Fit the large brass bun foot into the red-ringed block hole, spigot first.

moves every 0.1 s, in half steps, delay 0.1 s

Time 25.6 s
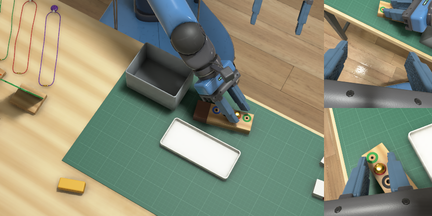C563 R550785393557565450433500425046e478707479 L568753433483578440403498524094e552721543

R488464512500500500540
R477448524500500500534
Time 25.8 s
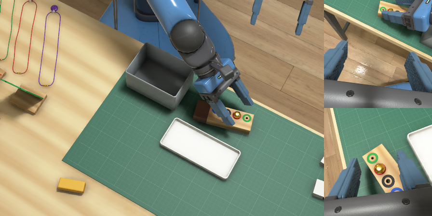C563 R549782394557566450433500425072e475711484 L568753433483578440403497524094e552721543

R468436531
R461432535
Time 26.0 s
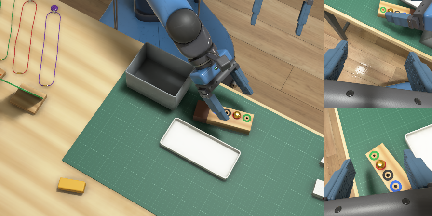C563 R545775397556566450433500425094e470715491 L568753433483578440403497524094e552721543

R463440532
R473458523
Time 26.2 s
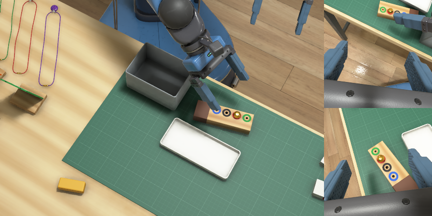C563 R541768401556566450433500426094e465718497 L568753433483578440403498524094e552721543

R488476512
R497490504
